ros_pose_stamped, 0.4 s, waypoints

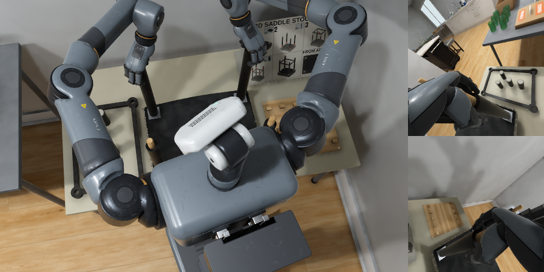R 486 -293 465, 8 4 -100, -94 -34 -9, 46, tips 17 15 123, 26 78 125, 6 78 124, -15 78 121. L 553 73 463, 7 -9 -99, 61 -78 12, 47, tips 17 -15 124, 26 -78 125, 6 -78 125, -15 -78 121. Base. Camera -111 105 1550, 32 -12 -94, -37 -93 0
right_pose: {position: {x: 0.4857, y: -0.2926, z: 0.4650}, orientation: {x: -0.818, y: 0.574, z: -0.021, w: 0.040}}
right_gripper: {position: 0.0464}
right_thumb: {thumb_x: 0.0169, thumb_y: 0.0154, thumb_z: 0.1234}
right_index: {index_x: 0.0264, index_y: 0.0783, index_z: 0.1248}
right_middle: {middle_x: 0.0056, middle_y: 0.0783, middle_z: 0.1245}
right_ring: {ring_x: -0.0154, ring_y: 0.0782, ring_z: 0.1210}
left_pose: {position: {x: 0.5528, y: 0.0729, z: 0.4629}, orientation: {x: 0.944, y: 0.324, z: 0.020, w: 0.054}}
left_gripper: {position: 0.0466}
left_thumb: {thumb_x: 0.0170, thumb_y: -0.0150, thumb_z: 0.1237}
left_index: {index_x: 0.0263, index_y: -0.0777, index_z: 0.1253}
left_middle: {middle_x: 0.0056, middle_y: -0.0785, middle_z: 0.1252}
left_ring: {ring_x: -0.0154, ring_y: -0.0782, ring_z: 0.1207}
base: {forward: 0.0000, left: 0.0000, turn_left: 0.000}

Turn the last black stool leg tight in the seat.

right_pose: {position: {x: 0.4852, y: -0.2928, z: 0.4653}, orientation: {x: -0.990, y: 0.136, z: 0.001, w: 0.046}}
right_gripper: {position: 0.0466}
right_thumb: {thumb_x: 0.0170, thumb_y: 0.0153, thumb_z: 0.1234}
right_index: {index_x: 0.0262, index_y: 0.0782, index_z: 0.1248}
right_middle: {middle_x: 0.0056, middle_y: 0.0786, middle_z: 0.1248}
right_ring: {ring_x: -0.0155, ring_y: 0.0786, ring_z: 0.1210}
left_pose: {position: {x: 0.5516, y: 0.0740, z: 0.4629}, orientation: {x: 0.694, y: 0.718, z: 0.039, w: 0.040}}
left_gripper: {position: 0.0474}
left_thumb: {thumb_x: 0.0161, thumb_y: -0.0148, thumb_z: 0.1238}
left_index: {index_x: 0.0264, index_y: -0.0775, index_z: 0.1253}
left_middle: {middle_x: 0.0056, middle_y: -0.0783, middle_z: 0.1252}
left_ring: {ring_x: -0.0154, ring_y: -0.0783, ring_z: 0.1207}
base: {forward: -0.0001, left: 0.0000, turn_left: 0.000}
